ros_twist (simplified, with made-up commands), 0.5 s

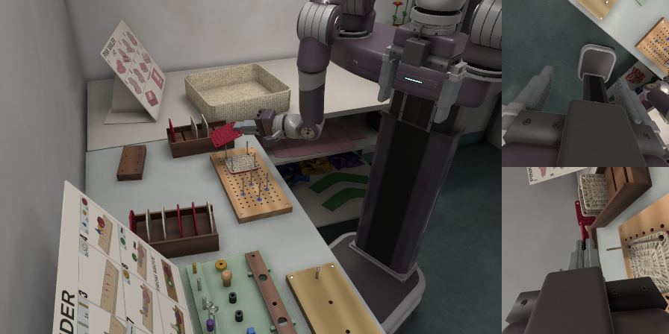R 365 -320 130, 39 -88 -25, -29 15 -95, 4. L 429 198 419, 0 0 -100, 0 -100 0, 94. Base. Camera 1049 457 718, -56 -59 -58, -73 68 1

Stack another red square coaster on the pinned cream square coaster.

right_twist: {linear: {x: -0.033, y: 0.084, z: -0.056}, angular: {x: -0.20, y: -0.48, z: 0.00}}
right_gripper: {position: 0.000}
left_twist: {linear: {x: 0.000, y: 0.001, z: 0.000}, angular: {x: 0.00, y: 0.00, z: 0.00}}
left_gripper: {position: 0.094}
cmd_vel: {linear: {x: 0.000, y: 0.000}, angular: {z: 0.000}}
